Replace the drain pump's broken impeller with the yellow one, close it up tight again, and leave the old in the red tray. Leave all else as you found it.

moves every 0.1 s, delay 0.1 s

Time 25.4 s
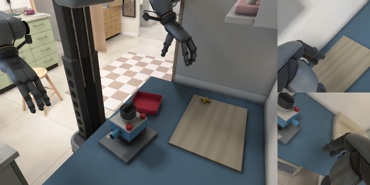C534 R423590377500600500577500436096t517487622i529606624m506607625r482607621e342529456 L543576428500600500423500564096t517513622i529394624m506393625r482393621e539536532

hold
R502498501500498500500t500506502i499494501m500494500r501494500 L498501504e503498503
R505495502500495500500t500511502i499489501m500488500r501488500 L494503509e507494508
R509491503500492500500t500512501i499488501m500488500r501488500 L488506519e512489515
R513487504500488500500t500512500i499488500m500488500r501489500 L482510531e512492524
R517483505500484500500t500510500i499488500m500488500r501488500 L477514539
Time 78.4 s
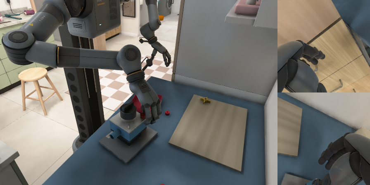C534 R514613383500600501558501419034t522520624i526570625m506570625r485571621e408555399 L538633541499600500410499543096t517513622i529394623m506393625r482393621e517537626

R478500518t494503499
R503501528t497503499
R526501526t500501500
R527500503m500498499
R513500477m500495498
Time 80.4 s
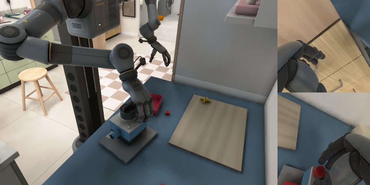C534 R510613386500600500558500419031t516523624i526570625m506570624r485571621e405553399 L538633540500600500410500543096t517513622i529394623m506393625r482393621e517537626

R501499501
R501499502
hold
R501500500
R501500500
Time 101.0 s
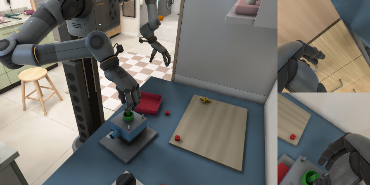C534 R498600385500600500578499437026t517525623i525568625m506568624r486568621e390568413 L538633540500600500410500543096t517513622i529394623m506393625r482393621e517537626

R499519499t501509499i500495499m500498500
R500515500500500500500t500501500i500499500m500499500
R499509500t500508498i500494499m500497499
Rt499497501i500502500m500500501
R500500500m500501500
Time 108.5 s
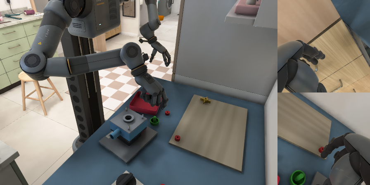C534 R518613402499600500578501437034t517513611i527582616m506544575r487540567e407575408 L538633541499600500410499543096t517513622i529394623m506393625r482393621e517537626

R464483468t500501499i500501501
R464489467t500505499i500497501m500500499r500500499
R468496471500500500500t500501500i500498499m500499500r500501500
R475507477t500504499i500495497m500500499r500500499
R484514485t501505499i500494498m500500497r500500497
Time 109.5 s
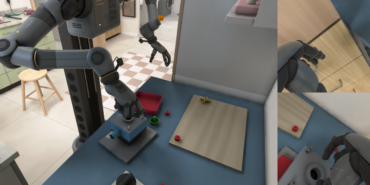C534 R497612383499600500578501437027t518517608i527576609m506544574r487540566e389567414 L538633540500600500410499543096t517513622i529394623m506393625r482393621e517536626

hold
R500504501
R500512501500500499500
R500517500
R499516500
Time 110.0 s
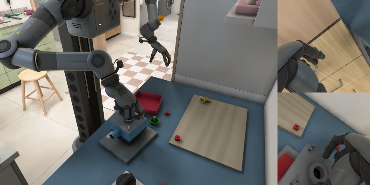C534 R497616383500600500578500437030t517514608i527578609m506544575r487540567e389569414 L538633540500600500410500543096t517513622i529394623m506393625r482393621e517537626

R499512500
R500506500
hold
hold
Rt500505499i500495500
R500502501
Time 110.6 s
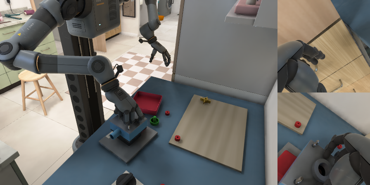C534 R497619383501600500578500437030t517514608i527578609m506544575r487540567e389571416 L538633540500600500410500543096t517513622i529394623m506393625r482393621e517537626

Ri500495500
Rt500504500i500495500
Rt500498500i500495500
Rt500498500i500500501
Rt500502499i500498499m500500499r500500499
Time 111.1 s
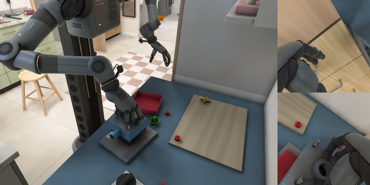C534 R497619384501600500578500437023t517518607i526571609m506544575r487540567e389571416 L538633540500600500410500543096t517513622i529394623m506393625r482393621e517537626

Rt501508499i500494498m500500497r500500497
R499501499t501510498i499491497
Rm500500497r500500497
R499498499t501510498i499490497m500500497r500500497
R500494500m500500497r500500497
R500485500m500500497r500500497
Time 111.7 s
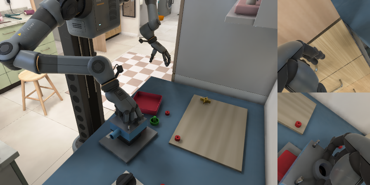C534 R497619383500600500578500437020t517521607i526571609m506544570r487540562e389570415 L538633540500600500410500543096t517513622i529394623m506393625r482393621e517537626

R500473500m500500497r500500497
R498468497e497485493
R494470492m500500497r500501498
R487479484
R479492473
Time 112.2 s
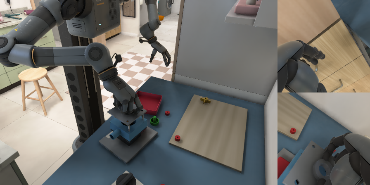C534 R496607382500600500578500437020t517521608i526571609m506544566r487541559e387565413 L538633540500600500410500543096t517513622i529394623m506393625r482393621e517536626

R473506466m500501498r500501499
R471516463
R471520462
R472522463499501499500
R474526466
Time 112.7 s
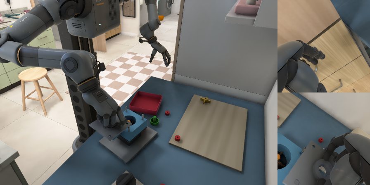C534 R482610364500600501578500437021t517521608i526571609m506545563r487542557e381563417 L538633540500600500410500543096t517513622i529394623m506393625r482393621e517536626

R477533471
R482540478500500500500
R488545485
R494545492
R498541497
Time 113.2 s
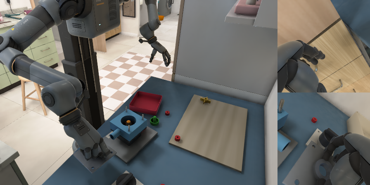C534 R471632350501600501577500437021t517521608i526571609m506545563r487542557e383569419 L538633540500600500410500543096t517513622i529394623m506393625r482393621e517536626

R500531500
R500519501
R500510501
R500503500
R499501500
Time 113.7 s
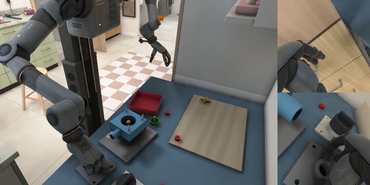C534 R471644349501600500577499437021t517521608i526571609m506545563r487542557e386574420 L538633540500600500410500543096t517513622i529394623m506393625r482393621e517536626

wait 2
R499500500t501505499i500494498
Rt500501500i500499500
Rt500499500i500501500
Rt500498500i500502500
Rt500497500i500502500
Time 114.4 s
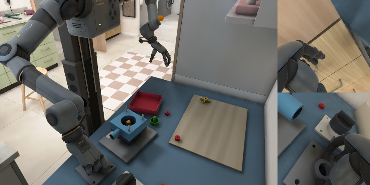C534 R471644349501600500577499437023t517520608i526572609m506545563r487542557e385574421 L538633540500600500410500543096t517513622i529394623m506393625r482393621e517537626

R501499500t500497500i500502500
R501494500t500494501i500506500m500499504r500499503e498494497
R501489500t500496500m500498507r500499505
R500486500m500498507r500499505
R500486500t501500500i500501500m500500506r500499505
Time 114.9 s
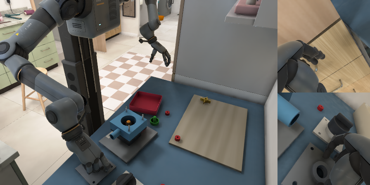C534 R471641349501600500577499437030t517514608i527578609m506543569r487541561e385572420 L538633540500600500410500543096t517513622i529394623m506393625r482393621e517536626

R500491500m500501505r500499505
hold
hold
hold
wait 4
Rt500500501i500501502m500500501
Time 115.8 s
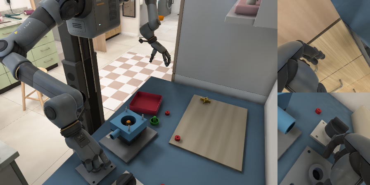C534 R471638349501600500577499437031t517514608i527578609m506544575r487540566e384570419 L538633540500600500410500543096t517513622i529394623m506393625r482393621e517537626

Rt500496507i500506509m500501512r500499505
Rt499487513i501517514m500511532r500501524
Rt499478512i502521511m500539545r499528549
Rt500478506i501516505m500559535r496555548
Rm500544516r495563527
Ri500504499m500525501r497537506
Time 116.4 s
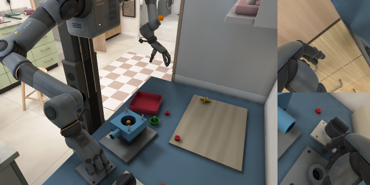C534 R471638349501600500577499437081t516493623i529602624m506579622r486564616e384570419 L538633540500600500410500543096t517513622i529394623m506393625r482393621e517537626

Ri500503499m500511499r498517498
Rm500507500r499507498
Rt500501500i500498501m500497501r500502499
R500495500t500506502i499488502m500489501r501494500
R500489500t500511501i498484501m500488500r501488500
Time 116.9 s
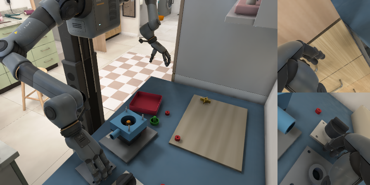C534 R471638349501600500577499437096t517488622i529606623m506605624r482605621e384570419 L538633540500600500410500543096t517513622i529394623m506393625r482393621e517537626

R502477503t500515501i499487500m500489500r501489500
R506466507t500512500i499490500m500489500r501489500
R514461513t500511500i499489500m500488500r501489500
R522462520500499500500t500512500i499488500m500488500r501489500
R530469526t500512500i499489500m500488500r501489500
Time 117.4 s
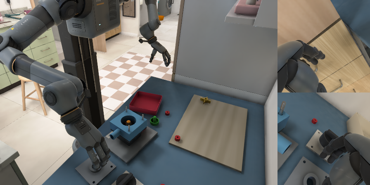C534 R474624352501600500577499436063t517505624i527584625m506586625r484588621e381566418 L538633540500600500410500543096t517513622i529394623m506393625r482393621e517537626

R535478531500499501500t500510500i499489500m500488500r501488500
R538484534t500510500i499495500m500494500r501489500
R538488534501499500500t500501500i500499500m500499500r501494500
R537491533t500503499i500496499m500498499r500497500
R534493530500499500500t500501500i500498500m500498500
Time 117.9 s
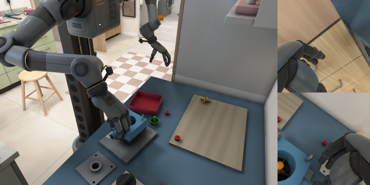C534 R494612371500600500578500438036t517519624i526572625m506572625r485571621e390568413 L538633540500600500410500543096t517513622i529394623m506393625r482393621e517537626

R525497523t500504500
R515502514500499500500t500504500i500498500m500499500
R507503507t499500500i500500499
Rt500501500i500501500
Ri500501500
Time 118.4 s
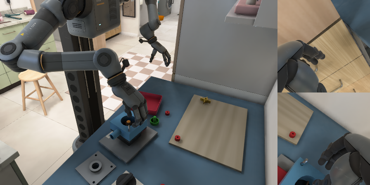C534 R504611379500600500579500439029t517523623i525568624m506570625r485570621e395570411 L538633540499600500410500543096t517513622i529394623m506393625r482393621e517537626

R500500500t500501500
hold
hold
R502504499
R504510498
R504516497e505503499
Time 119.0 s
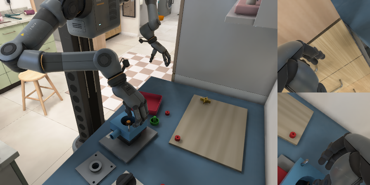C534 R504612379500600500579500439030t517523624i526569624m506570624r485570621e396570411 L538633540500600500410500543096t517513622i529394623m506393625r482393621e517537626

R504519497
R502516498
R501511500
R500505500500500500500
hold
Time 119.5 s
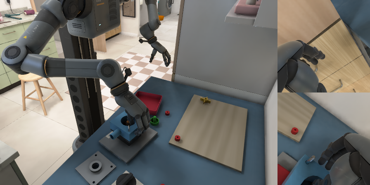C534 R506620378500600500579500439030t517524624i526569624m506570624r485570621e397573411 L538633540499600500410499543096t517513622i529394623m506393625r482393621e517537626

hold
Rt500502500i500498500m500497500r500497500
Rt500505500i500496500m500495500r501494500
hold
Rt500504500i500496500m500495500r501494500
Rt500504500i500496500m500495500r501494500
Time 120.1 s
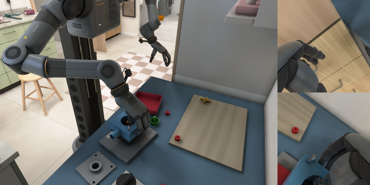C534 R506621378500600500579500439022t517527624i525566624m506566624r486565621e397573411 L538633540500600500410500543096t517513622i529394623m506393625r482393621e517537626

Rt500499500i500496500m500495500r501494500
Ri500496500m500501500r500499499
Rt501508498i500498499m500499499r500497499
R499500501t502521494i499493497m500496498r500497499
Rt503531489i499487495m500491497r500496499
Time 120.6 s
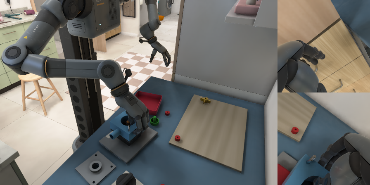C534 R506621378500600500579500439018t517528623i525562624m506563624r486561621e397573411 L538633540499600500410499543096t517513622i529394623m506393625r482393621e517537626

R499499500t503531488i499484494m500491496r500494498
R500494500m500490496
R500487500
R500476500
R500466500
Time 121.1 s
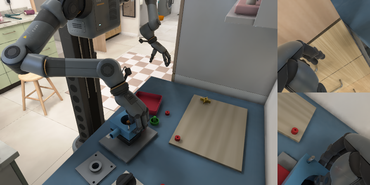C534 R506618378500600500579500439015t517531623i525562624m506562624r486561621e397572411 L538633540499600500410499543096t517513622i529394623m506393625r482393621e517537626

R500462500
R501460500
R505460497
R510464492
R519479485
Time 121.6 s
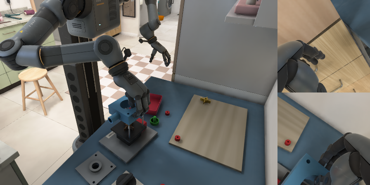C534 R506599378500600500579500439015t517530624i525562624m506562624r486561621e398566407 L538633540500600500410500543096t517513622i529394623m506393625r482393621e517537626

R526495478
R531511473
R533521470
R533527471
R532530473500500499500
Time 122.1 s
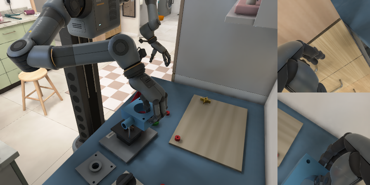C534 R520598366500600500579500439015t517530624i525562624m506562624r486561621e414565401 L538633540500600500410500543096t517513622i529394623m506393625r482393621e517537626

R527536478
R521543482
R512548488
R507551492
R503547497
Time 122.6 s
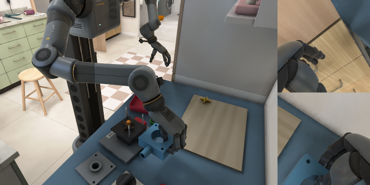C534 R534621354500600501579500439015t517530624i525562624m506562624r486560621e431574404 L538633540500600500410499543096t517513622i529394623m506393625r482393621e517537626

R501538500
R500526501
R500515501
R500506501
hold
